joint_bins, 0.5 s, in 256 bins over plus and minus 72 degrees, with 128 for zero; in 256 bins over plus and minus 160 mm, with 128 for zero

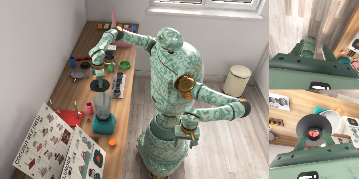R joints 126 7 -105 67 -95 110 -159, 531 -21 341, 0 1 -100, 0 100 1, 54. L joints 70 120 -49 118 150 -119 -70, 248 530 310, 1 0 -100, 91 -42 0, 66. Torso joints 311. Base. Camera 745 1086 1285, -28 -69 -66, -94 34 4

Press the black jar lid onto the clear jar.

121 112 122 94 127 133 132 102 128 128 128 128 128 128 128 152 128 128 128 128
